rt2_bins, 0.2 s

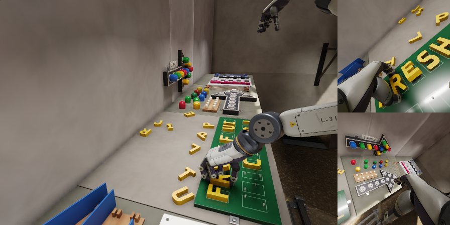R 516 57 461, 0 0 -100, 100 0 0, 96, tips 15 -12 123, 21 106 124, 4 106 125, -13 107 122, -28 104 102. L 71 532 27, 1 -1 -100, -64 -77 0, 50, tips 15 -12 124, 24 -78 125, 6 -76 125, -10 -43 56, -22 -42 51. Base. Camera -345 784 413, 91 -22 -34, -25 -97 -3

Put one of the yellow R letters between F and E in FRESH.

0 128 128 128 128 128 128 0 128 128 128 128 128 128 128 128 128 128 128 128 128 128 128 128 128 129 128 128 128 161 128 135 130 129 124 129 128 125 129 128 128 128 128 128 128 128 128 128
